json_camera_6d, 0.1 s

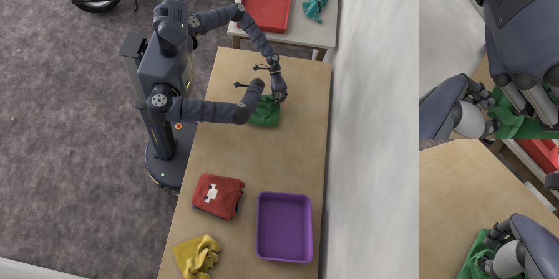R 235 -239 1850, 0 57 82, 15 -81 57, 20, tips 15 29 124, 21 64 125, 4 65 125, -13 65 121, -28 67 109. L 365 -221 1838, 10 75 66, -17 -64 75, 22, tips 15 -28 124, 21 -65 125, 4 -66 125, -12 -65 121, -27 -68 110. Base. Camera 2382, -2 -45 -89
{"right": {"position": [0.235, -0.239, 1.850], "rotation": [-0.989, -0.120, 0.085, 0.147, -0.811, 0.566], "gripper": 0.020, "thumb": [0.015, 0.029, 0.124], "index": [0.021, 0.064, 0.125], "middle": [0.004, 0.065, 0.125], "ring": [-0.013, 0.065, 0.121], "little": [-0.028, 0.067, 0.109]}, "left": {"position": [0.365, -0.221, 1.838], "rotation": [-0.980, 0.188, -0.067, -0.174, -0.639, 0.750], "gripper": 0.022, "thumb": [0.015, -0.028, 0.124], "index": [0.021, -0.065, 0.125], "middle": [0.004, -0.066, 0.125], "ring": [-0.012, -0.065, 0.121], "little": [-0.027, -0.068, 0.110]}, "base": [0.000, 0.000, 0.000]}

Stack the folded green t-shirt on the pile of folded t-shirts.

{"right": {"position": [0.235, -0.243, 1.848], "rotation": [-0.989, -0.120, 0.085, 0.147, -0.811, 0.566], "gripper": 0.021, "thumb": [0.015, 0.029, 0.124], "index": [0.021, 0.065, 0.125], "middle": [0.004, 0.065, 0.125], "ring": [-0.012, 0.065, 0.121], "little": [-0.027, 0.067, 0.110]}, "left": {"position": [0.365, -0.224, 1.835], "rotation": [-0.980, 0.187, -0.070, -0.176, -0.644, 0.744], "gripper": 0.023, "thumb": [0.015, -0.028, 0.124], "index": [0.021, -0.066, 0.125], "middle": [0.004, -0.066, 0.125], "ring": [-0.012, -0.066, 0.121], "little": [-0.027, -0.068, 0.110]}, "base": [0.000, 0.000, 0.000]}
